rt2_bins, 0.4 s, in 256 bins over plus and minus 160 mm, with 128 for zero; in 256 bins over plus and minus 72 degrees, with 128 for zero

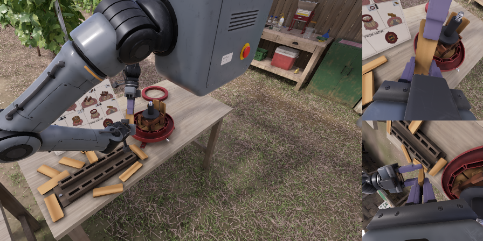R 356 64 1018, -41 42 -81, 57 -58 -59, 11. L 322 103 961, 57 -57 -59, -71 -71 0, 39. Base. Camera -317 477 1610, 49 -60 -63, -73 -68 8

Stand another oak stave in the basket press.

0 128 128 128 128 128 128 255 128 128 128 128 128 128 84 128 128 128
